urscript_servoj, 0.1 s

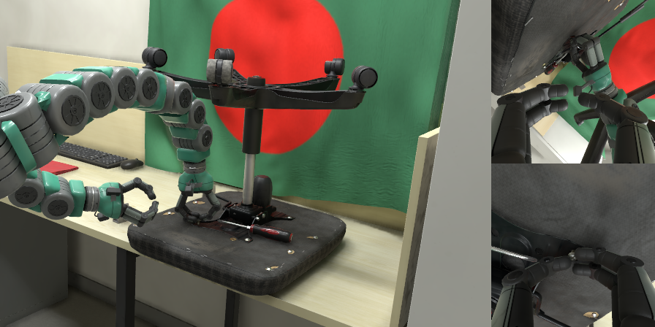R joints 14 21 -5 10 1 23 -111, 817 -320 75, 12 -7 -99, -28 95 -10, 2, tips 0 -11 129, 12 10 130, -12 6 129. L joints -30 16 -12 30 5 -24 -114, 682 -267 157, 75 -65 -13, 57 53 63, 12, tips 0 15 129, 12 -14 130, -12 -14 130. Camera -406 -931 591, 90 36 -25, 39 -92 7
servoj([0.2393, 0.3730, -0.0898, 0.1680, 0.0194, 0.4053, -1.9437]) # right
rq_move(251) # right
set_thumb([0.000, -0.011, 0.129]) # right
set_index([0.012, 0.010, 0.130]) # right
set_middle([-0.012, 0.006, 0.129]) # right
servoj([-0.5244, 0.2757, -0.2027, 0.5288, 0.0806, -0.4204, -1.9941]) # left
rq_move(230) # left
set_thumb([0.000, 0.015, 0.129]) # left
set_index([0.012, -0.014, 0.130]) # left
set_middle([-0.012, -0.014, 0.130]) # left

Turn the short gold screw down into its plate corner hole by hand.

servoj([0.1910, 0.3738, -0.0516, 0.1686, -0.0136, 0.4044, -1.4021]) # right
rq_move(255) # right
set_thumb([0.000, -0.009, 0.127]) # right
set_index([0.012, 0.008, 0.130]) # right
set_middle([-0.012, 0.007, 0.129]) # right
